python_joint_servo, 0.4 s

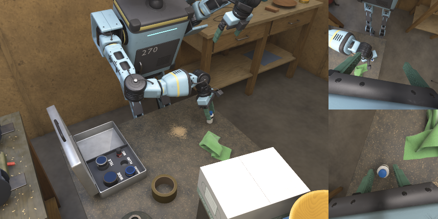R joints 93 7 -88 90 56 -77 50, 495 77 53, 28 19 -94, 56 -83 0, 50. L joints 153 17 -114 65 -33 115 -132, 464 134 443, -42 -1 -91, -1 100 -1, 110. Torso joints 437. Base. Camera 1238 -627 930, -66 39 -65, 51 86 0
right.servo_j([1.630, 0.121, -1.529, 1.564, 0.972, -1.341, 0.870])
right.gripper.move(0.050)
left.servo_j([2.672, 0.294, -1.990, 1.130, -0.572, 2.007, -2.297])
left.gripper.move(0.110)
torso.move(0.437)
base.move(0.000, 0.000, 0.000)

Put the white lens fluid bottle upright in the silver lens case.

right.servo_j([1.618, 0.120, -1.535, 1.556, 0.960, -1.330, 0.868])
